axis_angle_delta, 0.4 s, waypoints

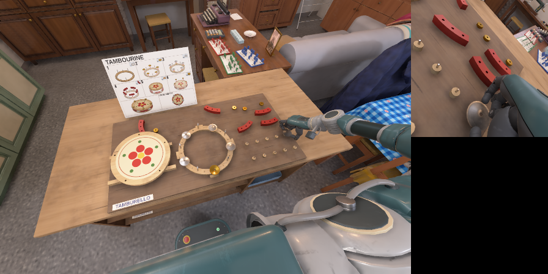R 428 -536 31, 1 1 -100, 94 34 2, 24, tips 16 19 107, 16 74 108, 7 44 68, -10 40 61, -21 40 55. Base. Camera 119 -25 680, 52 -14 -84, -27 -96 0

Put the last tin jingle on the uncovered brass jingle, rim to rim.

position: -0.9 4.7 5.5; rotation: 0.15 0.08 0.99 0.5; gripper: 1.0; thumb: 0.0 0.4 -0.1; index: 0.1 -0.4 -0.1; middle: 0.0 0.0 -0.1; ring: 0.0 0.1 -0.1; little: 0.0 0.0 0.0
base: 0.0 0.0 0.0
